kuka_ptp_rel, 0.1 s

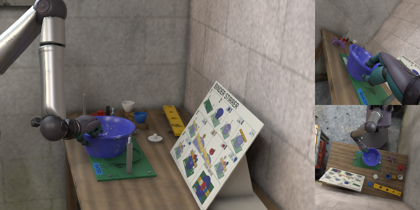R joints 14 48 -37 124 100 94 -162, 430 -86 86, 41 35 -84, 64 55 54, 14, tips 15 31 125, 24 60 126, 7 61 125, -10 40 66, -22 40 59. Torso joints 654. Base. Camera -10 -1604 746, 39 87 -32, 92 -39 4

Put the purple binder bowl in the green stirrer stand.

GRIP(4.8)
SET_thumb({thumb_x 0.0, thumb_y 1.4, thumb_z 0.0})
SET_index({index_x 0.0, index_y -1.7, index_z 0.0})
SET_middle({middle_x 0.0, middle_y -1.4, middle_z 0.0})
